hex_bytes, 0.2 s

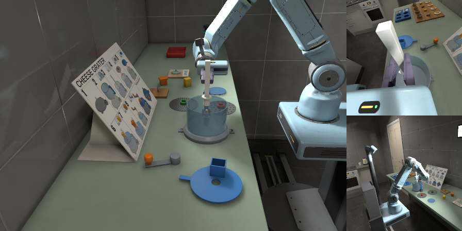R 91 339 838, -10 23 -97, -100 -1 10, 15. Base. Camera 536, -2 49 87, 100 4 0

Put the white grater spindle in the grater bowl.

7747F58197E57FF807ED6800800800
